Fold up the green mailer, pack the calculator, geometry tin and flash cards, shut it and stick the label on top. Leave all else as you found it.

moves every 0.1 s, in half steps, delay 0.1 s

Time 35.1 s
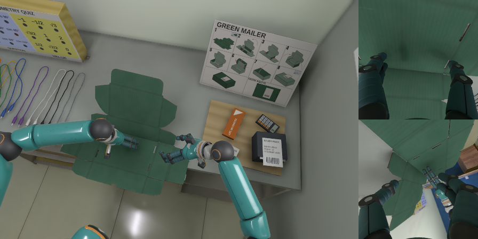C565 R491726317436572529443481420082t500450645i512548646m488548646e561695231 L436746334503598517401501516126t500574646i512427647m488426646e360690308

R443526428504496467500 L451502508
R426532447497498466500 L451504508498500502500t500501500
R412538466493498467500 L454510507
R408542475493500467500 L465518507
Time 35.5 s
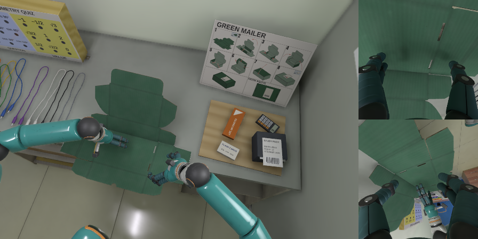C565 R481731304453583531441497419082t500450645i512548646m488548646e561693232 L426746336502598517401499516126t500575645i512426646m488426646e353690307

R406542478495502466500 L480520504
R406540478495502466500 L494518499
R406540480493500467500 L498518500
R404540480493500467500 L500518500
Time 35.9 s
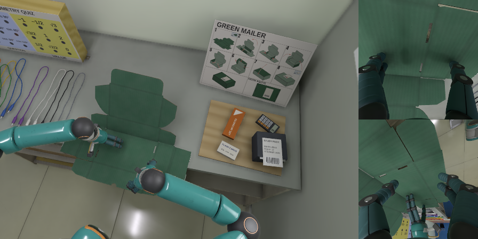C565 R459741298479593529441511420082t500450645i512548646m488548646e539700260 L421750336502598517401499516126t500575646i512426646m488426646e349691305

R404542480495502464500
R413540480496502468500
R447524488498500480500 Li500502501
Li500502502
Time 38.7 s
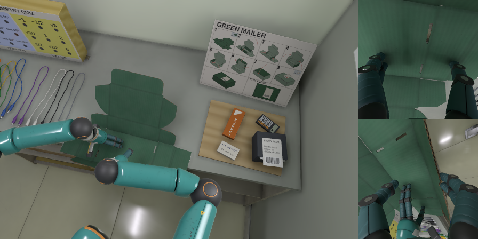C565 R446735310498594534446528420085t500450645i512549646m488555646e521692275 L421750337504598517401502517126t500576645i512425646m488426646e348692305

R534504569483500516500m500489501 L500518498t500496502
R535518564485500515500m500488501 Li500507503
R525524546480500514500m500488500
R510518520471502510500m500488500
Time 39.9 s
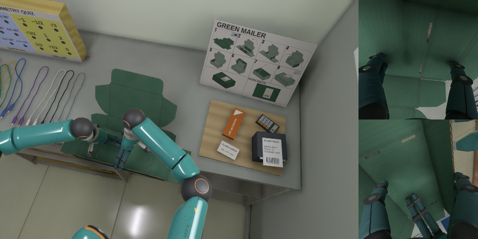C565 R452741320486597481448477418126t500425646i512578645m488579646e513693277 L421750337504598517401501516126t500575645i512425646m488426646e348692305

Li500509503
R500506502496502501500i500493503m500495501
R501512496491500504500i500493503m500495501
R501516496487500505500i500493503m500495500 Li500509504
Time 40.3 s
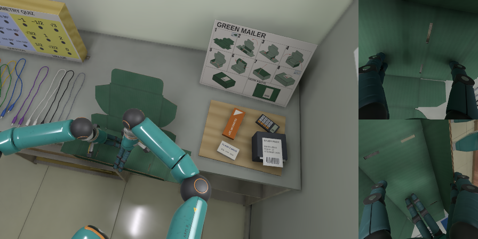C565 R452742320486597479448474418126t500425645i512576646m488578646e513693278 L421750337504598517401502516126t500576645i512425646m488426646e348692305

R502516498488500502500i500493502
R502518500i500494502m500496500
R502524502i500494502 Lt500496502i500510504
R503524504m500496502
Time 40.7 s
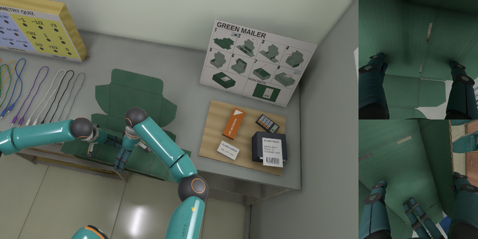C565 R451744318484595473449469420126t500425646i512574646m488576645e511695278 L421750337504598517401502516126t500575645i512425647m488426646e348692305

Lt500496502
R504522501496500501500 Li500510503
Rm500495502
Rm500494502
Ri500496503m500494503 L491502504
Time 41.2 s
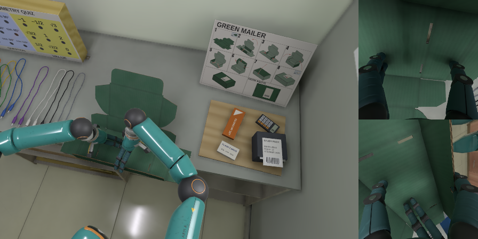C565 R451744319485595474449470419126t500426646i512573646m488576645e511695278 L421750337504598517401502516126t500575646i512426646m488426646e348692305

R505520503t500498499 L476472513e488472502
Rm500494503 L453454530501502506500
Rm500493503 L431462544502504502500t500502499i500499499
Rt500496499i500493502 L418482549500506500500i500493497
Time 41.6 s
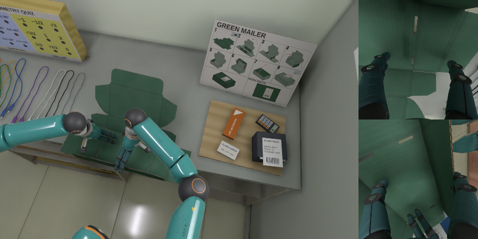C565 R452744319485595474449470420126t500427646i512576647m488576646e511695278 L414744340502598518402499517124t500572647i512434649m488426646e344687305

Rm500493503 L414488551498506500500t500503498i500492497
Rm500493503 L415488553498504500500t500502499
Rt500496498m500493503 L414488551500504500500
L422490558500504500500i500499500
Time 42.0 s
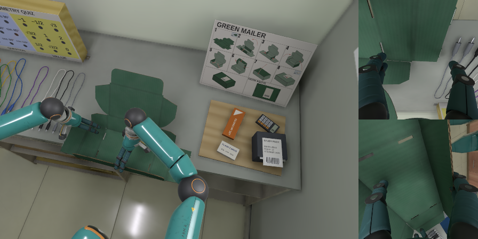C565 R452744319485595474449470420126t500426647i512572647m488575647e511694278 L395741351503599517402500521126t500575645i512427647m488426646e333683300

Rt500495497m500493502 L437496572500504500500
Ri500497501 L467504584
Rm500493502 L502512593
Rt500495498i500498500 L530522582
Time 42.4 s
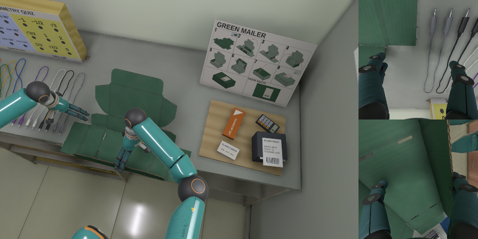C565 R451744319485595474449470420126t500426645i512572647m488574647e511695278 L384739367504598517403500523126t500575645i512426647m488426646e332682300

Ri500499500 L554532557
L543522514
Ri500500501 L509498462e467490490
Rt500494498i500501500 L481482426
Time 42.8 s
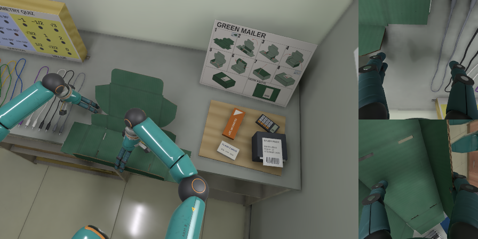C565 R452744319485595474449470420126t500426646i512572647m488573647e511695278 L392743374504598517403500523126t500575645i512426647m488426646e346685306

Rm500494502 L483480412
Rm500495502 L509482413
Rt500494498i500501500 L543486416
L564494432
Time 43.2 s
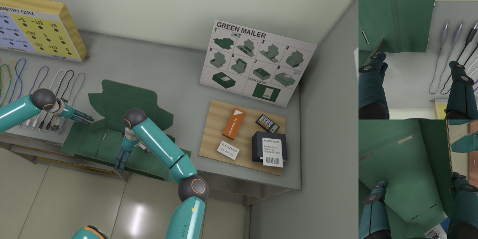C565 R451744319485595474449470420126t500426646i512573647m488573647e511695278 L391739355504598518403500523126t500575645i512427647m488426646e331681299

Rt500493497 L572504459
L570512484
R505520503m500496502 L566518503
Rt500493496 L548494507
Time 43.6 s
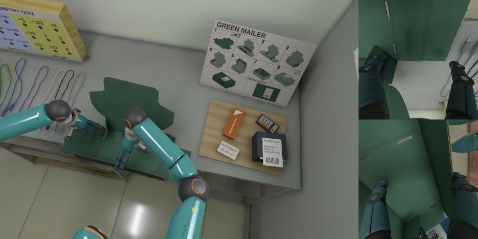C565 R451744319485596474449470419126t500426646i512574647m488573647e511695278 L406739347504598517403500523126t500575645i512427647m488428647e337683302

L523444502m500497499
L488428482496502501500e483456497
L454454454490500502500m500497499
Rt500493497i500499500 L433484438486500503500m500499500
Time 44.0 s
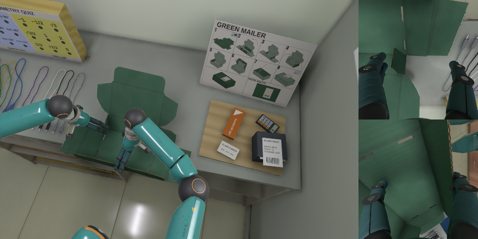C565 R451744319485595474449470419126t500425645i512574647m488574647e511695278 L408729344503599515403500524126t500575645i512426647m488426646e340679304

Rt500493497 L428496433484500503500
L427500431482500503500m500501500
Rt500493497 L429502430482500503500
L430506432483500505500
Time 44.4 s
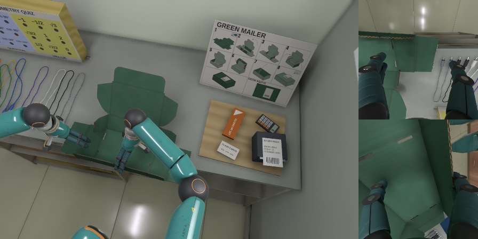C565 R451744319485595474449470419126t500425645i512574647m488574647e511695278 L390728326501600503403500524126t500575645i512426647m488426646e322675294

L428510433483500505500
L443534446484500503500
Rm500495501 L468570470
Rt500493497 L491572504
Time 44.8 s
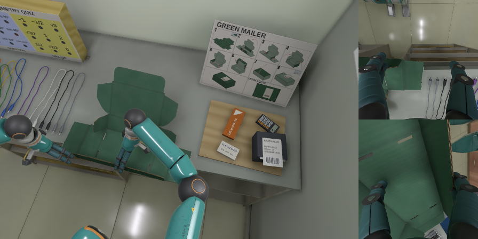C565 R451744318485595474449470419126t500425645i512574647m488574647e511695278 L379733314499600494403500524126t500575645i512426647m488426646e314673286

L504538540e515516515
L516510562
L532500571
Rm500496502 L552500565
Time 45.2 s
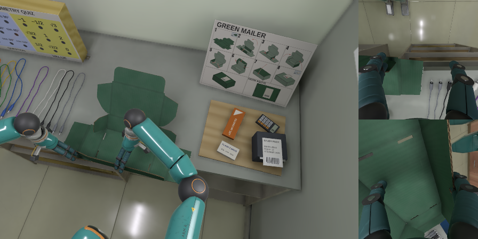C565 R451744319485596475449471419126t500424645i512574647m488573646e511695278 L381740325499600493403500524126t500575645i512426647m488426646e319678291

Rt500494498 L569500552
L577500530m500499500
Rt500496498m500497501 L571500507
Rt500496498 L559502488
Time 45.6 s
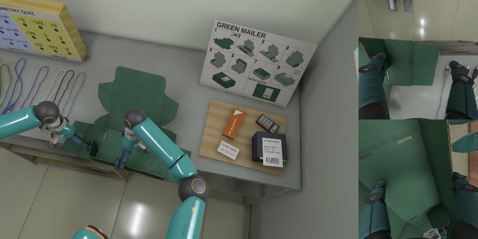C565 R451744319485596475449471419126t500423645i512574647m488573647e511695278 L394740332499600493403500524126t500575645i512427647m488427647e329682298

Rm500498501 L551502478
Rt500497499 L542502467i500497499
L535502459i500496498
Rt500498499 L523502463i500496498
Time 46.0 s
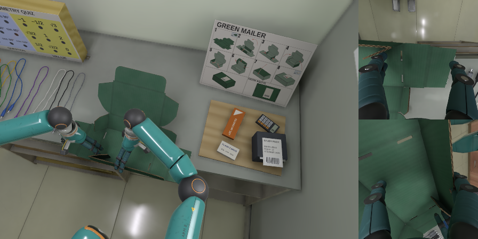C565 R451745319485596475449471419126t500423645i512574647m488574646e511695278 L404740326498600494403500523126t500575645i512428648m488426647e336684302

L513502481i500496498
Ri500499501 Li500493498
Rt500499499i500498501m500494502 Li500491497
Rt500500499i500496502m500493503 Li500490496
L502484500i500489496
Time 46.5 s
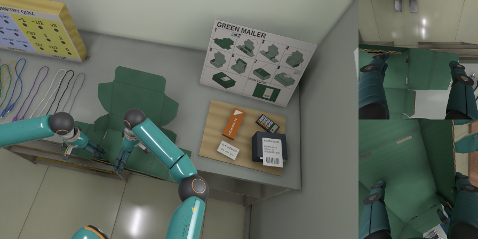C565 R451745319486596475449471419126t500422644i512577645m488577645e511695278 L407740322499600494402500522126t500575645i512431649m488426647e337684302

Rt500501500i500495502m500492503 L503448504i500488495
Ri500494502m500491503 L503436506i500489495
Rt500501501i500494502 L501464504i500494497
Rt500501502m500493503 Li500503501
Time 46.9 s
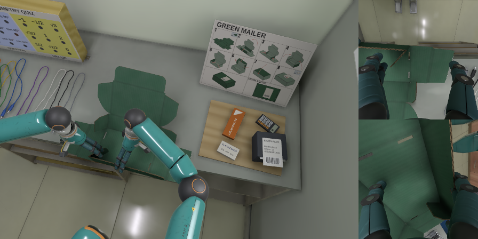C565 R452745319485596475449471419126t500423644i512574646m488574646e511695278 L407730322499600494403500523126t500575645i512420644m488426647e338680303

Rt500502501i500497501 Li500506503
Rt500502501
hold
Rt500502501i500499501m500494502
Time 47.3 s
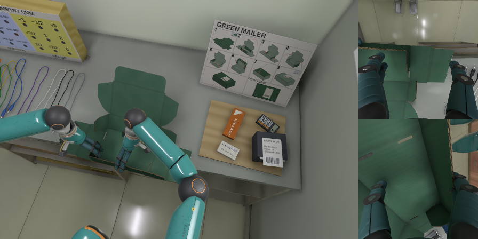C565 R452744319485596475449471419126t500424645i512572647m488574647e511695278 L407730323499600493403500524126t500575645i512425646m488426647e338680303

L501502506
Ri500500501
Rt500502501
Ri500499500m500496501
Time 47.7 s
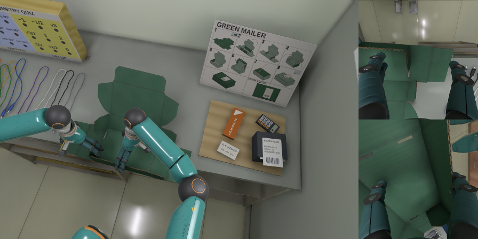C565 R452744319485596475449471419126t500424645i512574647m488573647e511695278 L407730323499600493403500524126t500575645i512426647m488426647e338680303

Ri500499500
Rt500503501 L494502503t500504498i500496498m500496498e491492498
L455500509500496488500t500513492i500488492m500487492
L411498515497492476500t500520486i500479487m500479487
Rm500496502 L387498516498490470500t500520485i500479486m500479486
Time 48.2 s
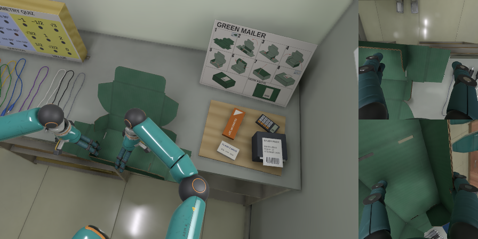C565 R452745319485596475449471419126t500425646i512573647m488573647e511695278 L401730324505600493403506522126t500583641i512419642m488418642e333679301

L385498516498490470500
Ri500500499m500496502 L389496516498492470500
L389498516498492470500t500502498
L391506515498490470500
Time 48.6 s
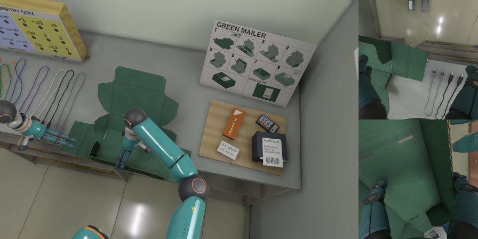C565 R452745319485596475449471419126t500425645i512573646m488574647e511695278 L374729327531595493406531514126t500600628i512402631m488401631e306672277

Ri500501500m500496501 L397518516498490470500e460462432
L421548513499492476500
L447580510499496486500
L470604504498498492500
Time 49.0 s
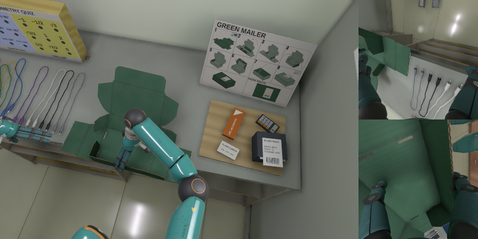C565 R452745319485596475449471419126t500425645i512574646m488574646e511694278 L357736330546588495412547509126t500600628i512402631m488401631e300667267

L483608505499498494500
L489610504499498494500
L492610502501498494500
L500610500500496492500
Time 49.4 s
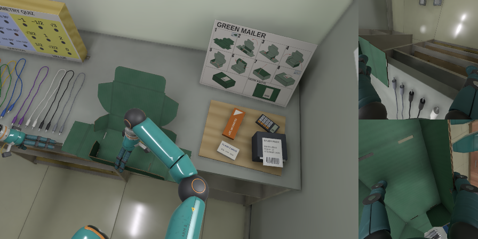C565 R452745319486596475449471419126t500425645i512574646m488574646e511694278 L353759330551586495415552507126t500600628i512402631m488401631e300679268

L510602498500496492500e516566511
Rt500503501 L527568495
Rm500497502 L539524492
L524474495501502516500
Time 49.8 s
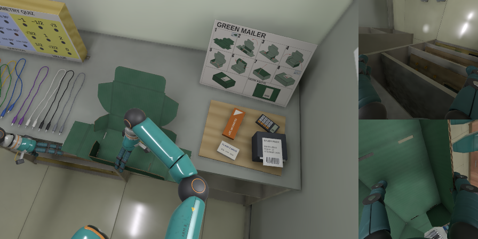C565 R452745319486596475448471419126t500425645i512574646m488574646e511694278 L357776330555583496417556506126t500600628i512402631m488401631e303692270

Rm500496502 L498436502502504530500
L491412508503504536500
Rm500495502 L497408507503506536500
L513408514505518527500
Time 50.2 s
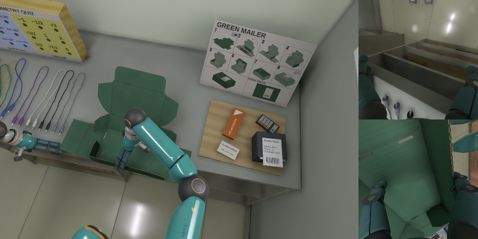C565 R452745319485596475449471419126t500425645i512574646m488575647e511694278 L357762329537593497407537509126t500600628i512402631m488401631e302682271

Rm500495502 L527414521506528519500
L540422527507534515500
Rm500495502 L546432528507534513500m500498499
L547454523509530502500
